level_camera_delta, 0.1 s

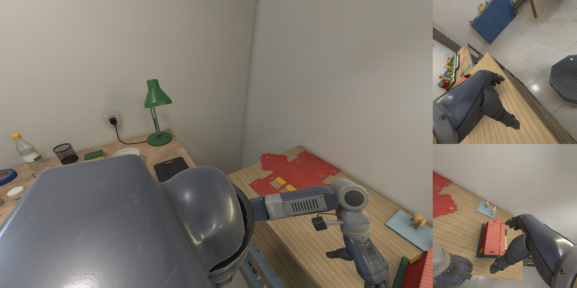R 464 288 166, 0 100 0, 95 0 31, 96, tips 15 -12 123, 21 106 124, 4 106 125, -13 107 122, -28 104 102. L 352 560 174, 0 100 1, -31 0 95, 96, tips 15 12 123, 21 -106 124, 4 -106 125, -13 -107 122, -28 -104 102. Base. Head 72 35. Camera 1541, 0 57 82, 100 0 0

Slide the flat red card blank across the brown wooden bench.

R500501504500500500500 L500501503500500500500 B516539513
